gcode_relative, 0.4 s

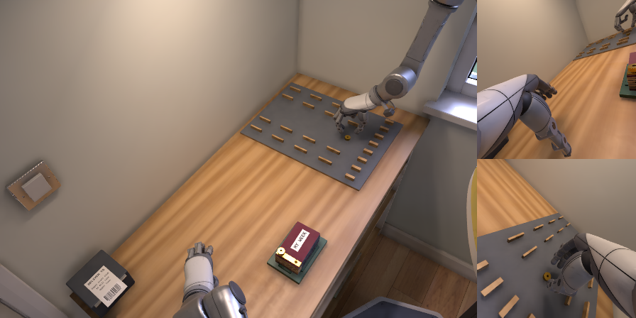R 355 -528 59, 0 0 -100, 100 -6 0, 32, tips 15 27 134, 26 74 135, 7 75 135, -11 44 71. L 610 85 67, 5 -33 -94, -53 79 -31, 104, tips 9 10 133, 25 -112 135, 6 -113 135, -11 -113 131. Base. Camera 342 416 956, 28 -60 -75, -94 -33 -9

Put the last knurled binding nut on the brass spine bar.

T1 G91 G1 X0.5 Y1.2 Z-0.1 A0.0 B0.0 C0.0 S32.0
